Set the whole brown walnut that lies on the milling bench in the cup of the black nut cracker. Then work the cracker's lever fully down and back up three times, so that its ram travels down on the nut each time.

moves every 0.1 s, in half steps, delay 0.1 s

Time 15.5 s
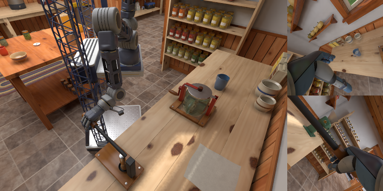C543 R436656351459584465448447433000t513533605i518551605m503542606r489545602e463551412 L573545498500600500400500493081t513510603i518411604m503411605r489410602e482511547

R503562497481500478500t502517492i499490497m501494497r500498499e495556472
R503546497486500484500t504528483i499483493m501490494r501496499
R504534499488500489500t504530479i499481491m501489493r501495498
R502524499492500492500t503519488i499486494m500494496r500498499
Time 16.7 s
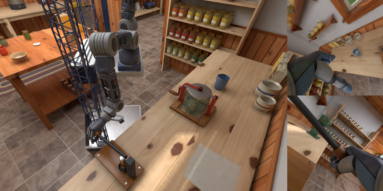C543 R439677348481582447434449444000t514538602i518552606m504537604r490544602e457572403 L573545498500600500400500493081t513510603i518411604m503411605r489410602e482511547

R515540491487500486500e493550488
R515536491487502488500
R512528495490502491500i499498500
R507516498
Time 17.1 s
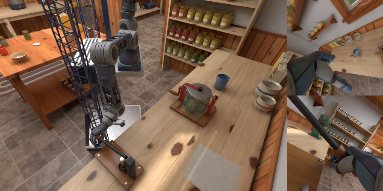C543 R442685346489579439429451449000t514538602i518550605m504538604r490545602e457581400 L573545498500600500400500493081t513510603i518411604m503411605r489410602e482511547

R503502503499500502500r500500501
R498488508506500508500i500498499r500499500
R488464513512500516500r500499500
R482438520517500523500
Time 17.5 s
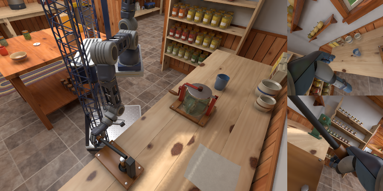C543 R441683346487580442431451447000t514538602i518550605m504538604r489545603e457581400 L573545498500600500400500493081t513510603i518411604m503411605r489410602e482511547

R482424520522500528500e530422520
R485416517525502531500e532418527
R488412513525502531500t498498501
R493412511525500531500
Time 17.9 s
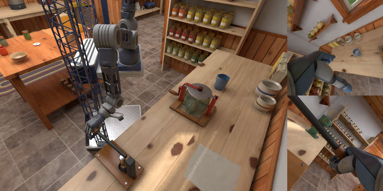C543 R436667350471585456441448439000t514538602i518549605m504538604r489545602e462564405 L573545498500600500400500493081t513510603i518411604m503411605r489410602e482511547

R498410506525500531500
R502410501525500531500
R507412498523500531500e544442538
R510420494522500528500e536452536
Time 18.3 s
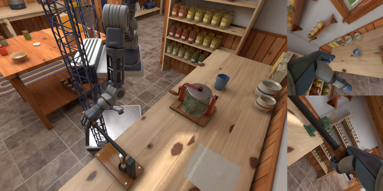C543 R435648351452583472453449428000t514538602i518549605m504538604r489545602e472548413 L573545498500600500400500493081t513510603i518411604m503411605r489410602e482511547

R510432492519500523500
R508448494514500518500
R505464495509500513500r500499500
R502480499
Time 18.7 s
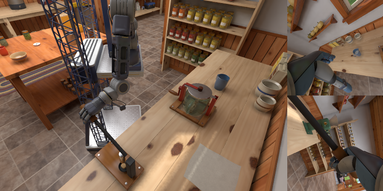C543 R437635350440578482460451422000t514538602i518549605m504538604r490544602e479540419 L573545498500600500400500493081t513510603i518411604m503411605r489410602e482511547

R498500501498500499500
R492522506494500492500
R489546510488500484500r500499500
R487564511481500478500
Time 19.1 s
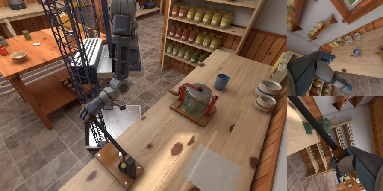C543 R437638350442579480459451423000t514538602i518549605m504538604r489544602e479540419 L573545498500600500400500493081t513510603i518411604m503411605r489410602e482511547

R487576509476500473500e458546462
R492582508475500471500e452556461
R495584503475500471500e455566459
R500586500474500473500e457574460
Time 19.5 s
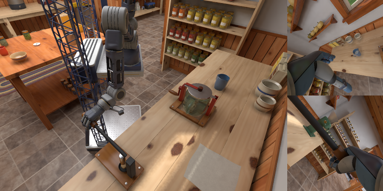C543 R436655351458584466449447432000t514538602i518549605m504538604r489543602e471550412 L573545498500600500400500493081t513510603i518411604m503411605r489410602e482511547

R507584496474500473500e458580462
R510584492475500471500
R516580488475500471500
R518572486476500473500
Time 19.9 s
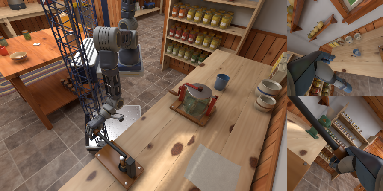C543 R438673349477584450437448442000t514538602i518549605m504538604r489543602e462566404 L573545498500600500400500493081t513510603i518411604m503411605r489410602e482511547

R516558488481500478500
R515544489485500486500
R510530492490500491500
R507520496493500494500
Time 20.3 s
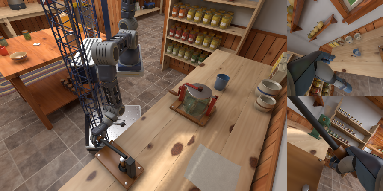C543 R442684346488579439430450449000t514538602i518549605m504538604r489544603e458581400 L573545498500600500400500493081t513510603i518411604m503411605r489410602e482511547

R508514500497500495500
Re494516498
hold
R506514502498500499500
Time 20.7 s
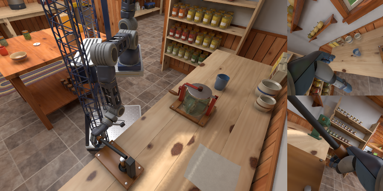C543 R442685345490578439429451450000t514538602i518549605m504538604r489544603e457582400 L573545499500600500400500493081t513510603i518411604m503411605r489410602e482511547

hold
R506512502
R503504505501500502500
R497488510506500508500
R490464514512502518500
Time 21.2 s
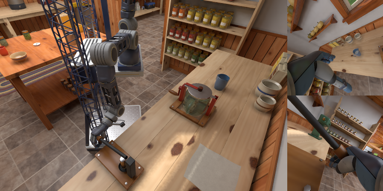C543 R442685346490579440429452448000t514538602i518549605m504538604r489544603e457582400 L573545498500600500400500493081t513510603i518411604m503411605r489410602e482511547

R483438518516502525500
R482424520520500528500
R485416517523500531500e532418527
R488412513525502531500e537418532
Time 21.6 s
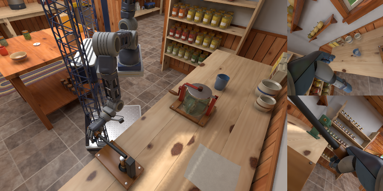C543 R438674349478584450437448442000t514538602i518549605m504538604r489544603e461569403 L573545498500600500400500493081t513510603i518411604m503411605r489410602e482511547

R493412511525502531500e545422534
R498410506525500531500e548428537
R503410503525500531500e550434540
R507412498523500531500e548442539
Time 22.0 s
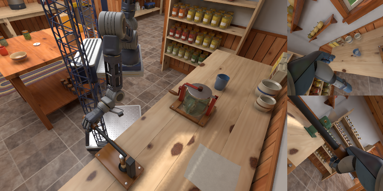C543 R435655351459585466449448432000t514538602i518549605m504538604r489544602e469552411 L573545498500600500400500493081t513510603i518411604m503411605r489410602e482511547

R510420494522500528500e543452534
R510434492519502523500e536464528
R508448494514502518500
R505464495509500513500r500499500
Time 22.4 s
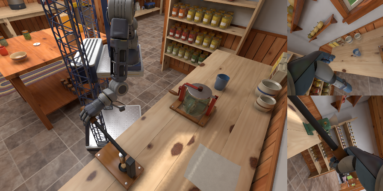C543 R437639350443580479458450424000t514538602i518549605m504538604r489543602e478542418 L573545498500600500400500493081t513510603i518411604m503411605r489410602e482511547

R503480497m500503501
R498502501500500500500
R492520506494500492500m500502500
R487544509486500484500m499500500r500499499
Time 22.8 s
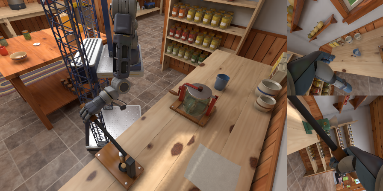C543 R438635350439577483461451422000t514538602i518549605m504539604r489542602e480540420 L573545498500600500400500493081t513510603i518411604m503411605r489410602e482511547

R487564511481500478500
R489576510478500474500m500500501e460546465
R492582508475500471500e452556461
R495586503475500471500e455566459
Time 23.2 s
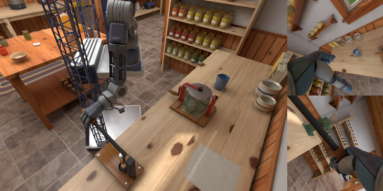C543 R436648351451583472453448428000t513538602i518549605m503538604r489542602e474547414 L573545498500600500400500493081t513510603i518411604m503411605r489410602e482511547

R500586500475500471500r500501500e459574460
R505584495475500471500e458578464
R510582492474500473500
R515580489474500473500
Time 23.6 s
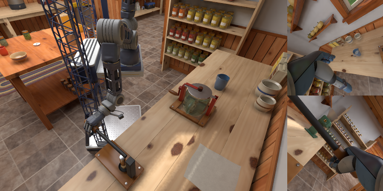C543 R437667350470585456441448438000t513538602i518549605m504538605r489543602e465562406 L573545498500600500400500493081t513510603i518411604m503411605r489410602e482511547

R518574486476500473500
R516558488481500478500
R513544489486500484500
R512530493488500489500
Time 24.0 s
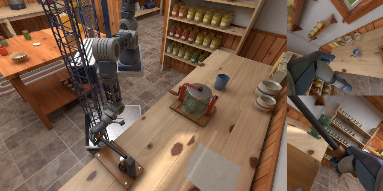C543 R441682347486581443431450447000t513538602i518549605m504538605r489543602e459578401 L573545498500600500400500493081t513510603i518411604m503411605r489410602e482511547

R507516498e488526497
R503504503500500500500r501500500e498504499
R498490508506500508500e508486502
R490464514512500518500
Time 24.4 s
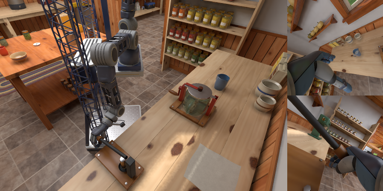C543 R442684346490579439429451449000t513538602i518549605m504538605r489544602e457582400 L573545498500600500400500493081t513510603i518411604m503411605r489410602e482511547

R483438518517500523500 L498498501
R482422520522500528500
R485416519525500531500
R488412513525502531500e540416531
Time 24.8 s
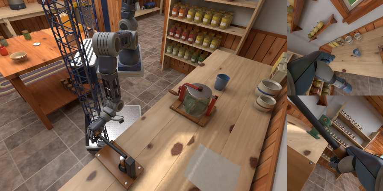C543 R438674349478583450437448442000t513538602i518549605m504538605r490544602e462569403 L573545498500600500400500493081t513510603i518411604m503411605r489410602e482511547

R494410509525502531500r499500500e540422535
R498410506525500531500
R501412502525500531500t498497501i499500500m500502500r500501500
R507412498523500531500t498489502i500506501m499510501r500508501
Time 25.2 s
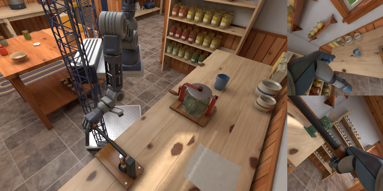C543 R435655351459585466448448432000t513538602i518549605m504538605r489545602e470552411 L573545498500600500400500493081t513510603i518411604m503411605r489410602e482511547

R510418494522500528500t498476502i500516501m499527503r499518501
R510432492519500523500t498471501i500519500m500528502r500520500e529464530
R508450494514500516500t499478500i500517499m500523499
R505466495510500511500t500488500r501510499
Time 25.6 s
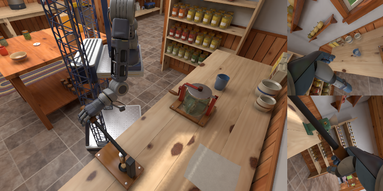C543 R437639350443579479459450424029t512520604i518562606m503559607r489559603e479542418 L573545498500600500400500493081t513510603i518411604m503411605r489410602e482511547

R503476497506500508500i500503500r500507500
Rr500505500
R498496499t501500500
hold
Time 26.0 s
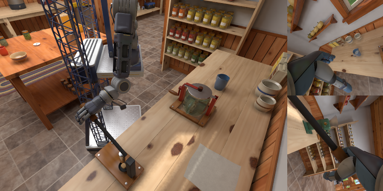C543 R438634350438577483462452421051t511508604i517571605m503571605r489570602e481539421 L573545498500600500400500493081t513510603i518411604m503411605r489410602e482511547

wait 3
R496500501
hold
R496498501
hold
hold
R509484504t501498500i500502500m500502500r500502500
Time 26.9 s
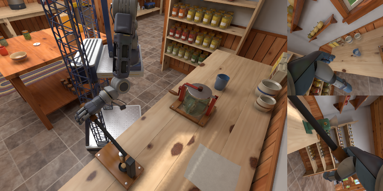C543 R437634349438577483462452421050t512508604i517571605m503571605r489571602e481539420 L573545498500600500400500493081t513510603i518411604m503411605r489410602e482511547

R523466508t501489500i500511500m500511500r500512500
R536450511
R544436513t500491500
R548428514
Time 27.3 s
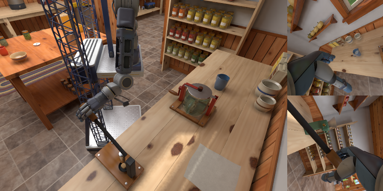C543 R442627351438577483462452421066t513500605i517579606m503579605r489580603e483535425 L573545498500600500400500493081t513510603i518411604m503411605r489410602e482511547

R545426516i500501500e509458552
R540428512e503462550
R534430511e504470547
R527446509e503478538
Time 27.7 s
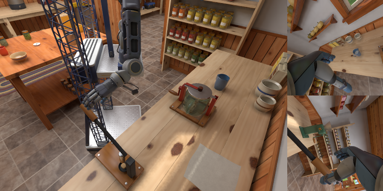C543 R453612354438577483462452421073t513496604i517582605m503581605r489583602e486526437 L573545498500600500400500493081t513510603i518411604m503411605r489410602e482511547

R517462506
R507480504
hold
hold
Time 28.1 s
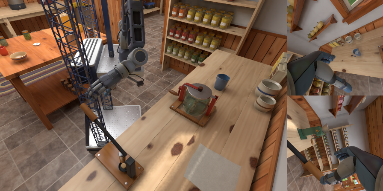C543 R457603355438577483462452421073t513496604i517582605m503581605r489583602e486522443 L573545498500600500400500493081t513510603i518411604m503411605r489410602e482511547

hold
hold
hold
hold
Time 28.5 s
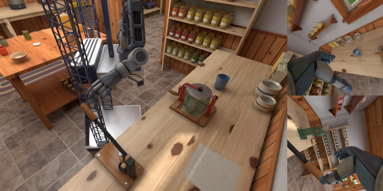C543 R457603355438577483462452421073t513496604i517582605m503581605r489583602e486522443 L573545498500600500400500493081t513510603i518411604m503411605r489410602e482511547

hold
hold
hold
hold
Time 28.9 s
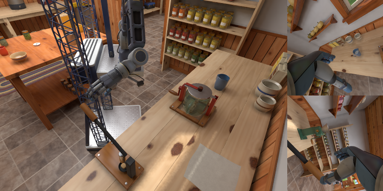C543 R457603355438577483462452421073t513496604i517582605m503581605r489583602e486522443 L573545498500600500400500493081t513510603i518411604m503411605r489410602e482511547

done
